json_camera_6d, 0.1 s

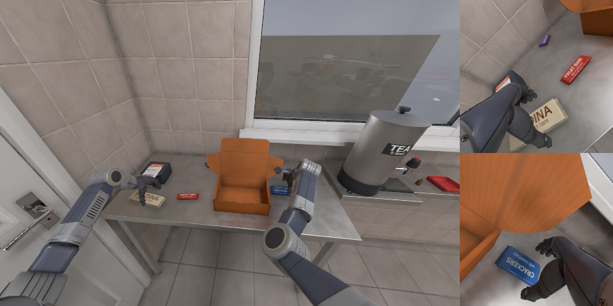R 292 168 783, 0 83 56, 12 -56 82, 85, tips 15 -3 124, 21 97 126, 4 96 125, -12 98 122, -28 98 106. L -371 198 725, 0 83 56, -28 54 -80, 86, tips 15 4 125, 21 -97 126, 4 -97 125, -13 -98 121, -27 -94 107. Base. Camera 626, 0 -83 -56
{"right": {"position": [0.292, 0.168, 0.783], "rotation": [-0.993, -0.066, 0.102, 0.121, -0.558, 0.821], "gripper": 0.085, "thumb": [0.015, -0.003, 0.124], "index": [0.021, 0.097, 0.126], "middle": [0.004, 0.096, 0.125], "ring": [-0.012, 0.098, 0.122], "little": [-0.028, 0.098, 0.106]}, "left": {"position": [-0.371, 0.198, 0.725], "rotation": [0.960, 0.153, -0.233, -0.279, 0.538, -0.795], "gripper": 0.086, "thumb": [0.015, 0.004, 0.125], "index": [0.021, -0.097, 0.126], "middle": [0.004, -0.097, 0.125], "ring": [-0.013, -0.098, 0.121], "little": [-0.027, -0.094, 0.107]}, "base": [0.000, 0.000, 0.000]}

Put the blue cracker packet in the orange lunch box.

{"right": {"position": [0.291, 0.168, 0.783], "rotation": [-0.993, -0.066, 0.102, 0.121, -0.558, 0.821], "gripper": 0.085, "thumb": [0.015, -0.003, 0.124], "index": [0.021, 0.096, 0.126], "middle": [0.004, 0.096, 0.125], "ring": [-0.012, 0.097, 0.122], "little": [-0.028, 0.098, 0.106]}, "left": {"position": [-0.372, 0.212, 0.733], "rotation": [0.960, 0.153, -0.233, -0.279, 0.538, -0.795], "gripper": 0.081, "thumb": [0.015, -0.001, 0.125], "index": [0.021, -0.093, 0.126], "middle": [0.004, -0.091, 0.125], "ring": [-0.013, -0.091, 0.121], "little": [-0.027, -0.088, 0.109]}, "base": [0.000, 0.000, 0.000]}
